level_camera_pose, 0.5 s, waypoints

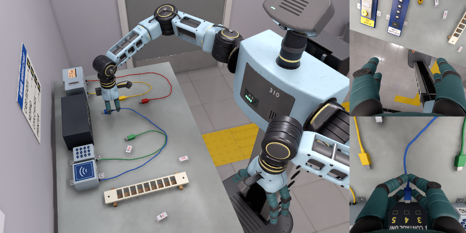R -262 926 899, -1 100 -1, 30 -1 -95, 0, tips 19 -5 131, 19 6 132, -19 13 131, -19 -13 130. L 206 689 373, 0 100 0, -55 0 83, 112, tips 19 66 131, 19 -66 131, -19 -66 131, -19 66 131. Base. Camera 983, 0 74 68, 100 0 0
R434732475499600499530499405000t500500500i500500500m500500500r500500500 L551672343500600500445500583112t500500500i500500500m500500500r500500500 B500500500

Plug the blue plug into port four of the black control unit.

R426734473498600499529500404000t499537468i500452444m500451452r500548454 L552672343500600500445500583112
